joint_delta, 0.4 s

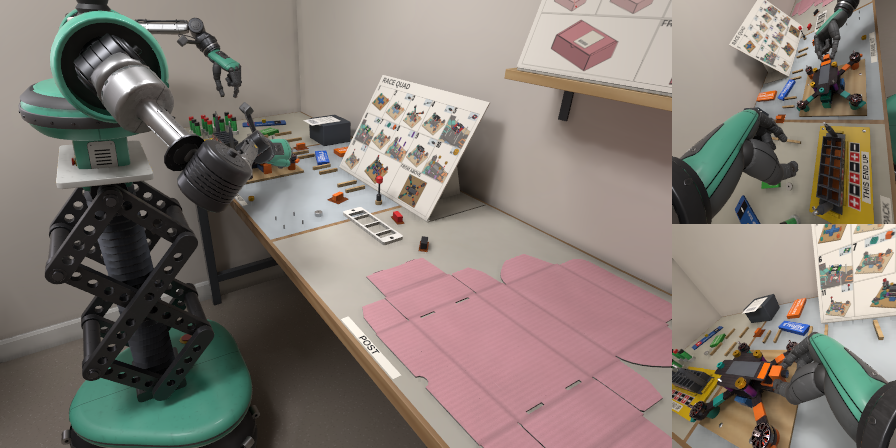R joints 38 56 -70 126 15 -24 109, 393 14 69, -4 84 -54, 100 4 -1, 6, tips 15 32 124, 15 62 125, 7 45 62, -10 42 56, -22 41 51. L joints 71 102 -67 118 117 -58 -41, 384 354 185, 0 0 -100, -64 77 -1, 21, tips 15 -22 125, 16 -72 125, 6 -44 75, -10 -40 66, -21 -39 60. Torso joints 293. Base. Camera 2 -1163 494, 40 79 -47, 89 -46 -1

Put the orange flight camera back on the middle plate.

R481492508491481502505494t501508498i501493498m500500500r500500500l501499500 L500500500500500500500499t500500500i500501500m499500501r500500500l500500500 B500500500
